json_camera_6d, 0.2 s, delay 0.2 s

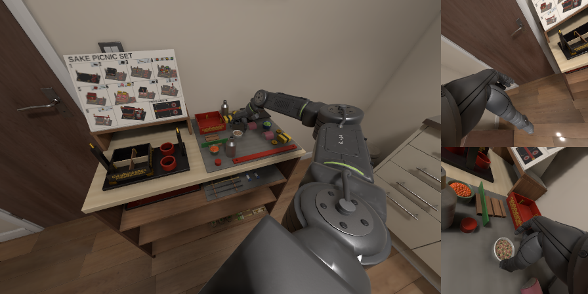R 92 -95 763, -1 73 68, -89 -32 33, 40, tips 13 5 105, 13 79 106, 5 37 61, -8 34 55, -18 32 49. L -506 147 88, 0 74 68, 67 50 -54, 81, tips 13 10 103, 18 -89 104, 3 -90 105, -11 -90 102, -24 -88 86. Base. Head -42 43. Camera 1331, 0 -73 -68
{"right": {"position": [0.092, -0.095, 0.763], "rotation": [-0.460, 0.603, -0.651, -0.888, -0.317, 0.333], "gripper": 0.040, "thumb": [0.013, 0.005, 0.105], "index": [0.013, 0.079, 0.106], "middle": [0.005, 0.037, 0.061], "ring": [-0.008, 0.034, 0.055], "little": [-0.018, 0.032, 0.049]}, "left": {"position": [-0.506, 0.147, 0.088], "rotation": [0.738, -0.457, 0.496, 0.674, 0.500, -0.544], "gripper": 0.081, "thumb": [0.013, 0.010, 0.103], "index": [0.018, -0.089, 0.104], "middle": [0.003, -0.090, 0.105], "ring": [-0.011, -0.090, 0.102], "little": [-0.024, -0.088, 0.086]}, "base": [0.000, 0.000, 0.000], "head": [-0.739, 0.744]}

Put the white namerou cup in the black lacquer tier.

{"right": {"position": [0.092, -0.077, 0.780], "rotation": [-0.460, 0.597, -0.657, -0.888, -0.314, 0.337], "gripper": 0.043, "thumb": [0.013, 0.002, 0.105], "index": [0.013, 0.077, 0.105], "middle": [0.005, 0.037, 0.062], "ring": [-0.008, 0.034, 0.055], "little": [-0.017, 0.033, 0.050]}, "left": {"position": [-0.506, 0.147, 0.088], "rotation": [0.738, -0.457, 0.496, 0.674, 0.499, -0.544], "gripper": 0.081, "thumb": [0.013, 0.010, 0.103], "index": [0.018, -0.089, 0.104], "middle": [0.003, -0.090, 0.105], "ring": [-0.011, -0.090, 0.102], "little": [-0.024, -0.088, 0.086]}, "base": [0.000, 0.000, -0.001], "head": [-0.738, 0.744]}
